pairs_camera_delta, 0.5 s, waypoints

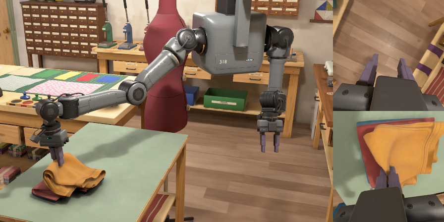R -408 191 1467, 11 94 32, 96 -2 -27, 7. L 430 160 1619, 0 100 0, -100 0 -3, 44. Base. Camera 795, 1 -94 -35

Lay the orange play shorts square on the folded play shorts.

R: position x=-12 y=+19 z=+10 rotation rx=-0.1 ry=+0.2 rz=-0.4 grip=-7 | L: position x=+0 y=+0 z=+0 | base forward=+0 left=+0 turn_left=+0.0
